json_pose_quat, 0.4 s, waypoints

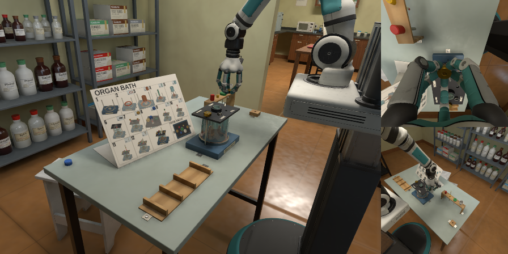R 433 -88 216, 0 0 -100, -46 89 0, 24, tips 0 -20 146, 18 -6 146, 12 16 145, -12 16 146, -19 -6 145. Base. Camera 119 1001 552, 37 -82 -43, -90 -43 5
{"arm": {"position": [0.433, -0.088, 0.216], "rotation": [0.000, 0.239, -0.971, 0.003], "gripper": 0.024, "thumb": [0.000, -0.020, 0.146], "index": [0.018, -0.006, 0.146], "middle": [0.012, 0.016, 0.145], "ring": [-0.012, 0.016, 0.146], "little": [-0.019, -0.006, 0.145]}, "base": [0.000, 0.000, 0.000]}

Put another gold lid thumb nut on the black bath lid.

{"arm": {"position": [0.426, -0.040, 0.221], "rotation": [0.000, 0.561, -0.828, 0.000], "gripper": 0.009, "thumb": [0.000, -0.011, 0.141], "index": [0.007, -0.002, 0.140], "middle": [0.005, 0.005, 0.139], "ring": [-0.006, 0.005, 0.140], "little": [-0.009, -0.002, 0.140]}}
